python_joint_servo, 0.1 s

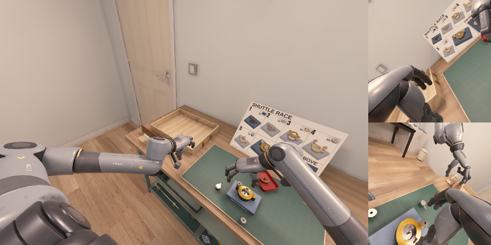R joints 44 27 -39 92 77 -81 -47, 542 7 897, -1 0 -100, -16 99 0, 83, tips 17 -3 124, 28 94 125, 6 98 124, -13 40 67. L joints 9 83 -41 125 3 -36 73, 550 280 925, 34 4 -94, -92 21 -33, 69, tips 16 -4 124, 27 -89 125, 6 -89 125, -13 -40 67. Torso joints 668. Camera 126 44 1440, 71 41 -57, 50 -87 0
right.servo_j([0.765, 0.470, -0.683, 1.607, 1.346, -1.413, -0.814])
right.gripper.move(0.083)
right.move_thumb(0.017, -0.003, 0.124)
right.move_index(0.028, 0.094, 0.125)
right.move_middle(0.006, 0.098, 0.124)
right.move_ring(-0.013, 0.040, 0.067)
left.servo_j([0.158, 1.451, -0.712, 2.179, 0.047, -0.637, 1.278])
left.gripper.move(0.069)
left.move_thumb(0.016, -0.004, 0.124)
left.move_index(0.027, -0.089, 0.125)
left.move_middle(0.006, -0.089, 0.125)
left.move_ring(-0.013, -0.040, 0.067)
torso.move(0.668)

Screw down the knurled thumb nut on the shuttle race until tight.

right.servo_j([0.756, 0.468, -0.689, 1.598, 1.340, -1.401, -0.826])
right.gripper.move(0.064)
right.move_thumb(0.017, 0.007, 0.124)
right.move_index(0.027, 0.084, 0.125)
right.move_middle(0.006, 0.086, 0.124)
right.move_ring(-0.013, 0.040, 0.066)
left.move_index(0.028, -0.090, 0.125)
left.move_ring(-0.013, -0.041, 0.066)
